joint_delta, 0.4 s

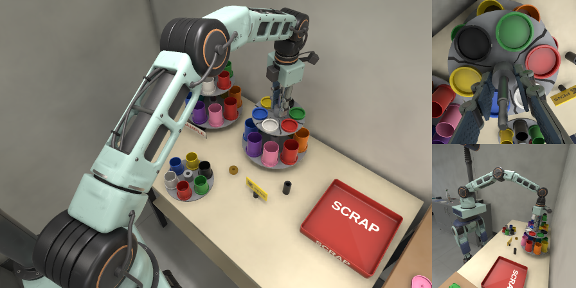R joints -27 62 -16 55 15 65 22, 650 225 213, 0 0 -100, -15 -99 0, 31. Torso joints 446. Base. Camera 114 -249 905, 33 53 -78, 81 -58 -6

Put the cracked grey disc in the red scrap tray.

R500487499501498512501487 B500500500
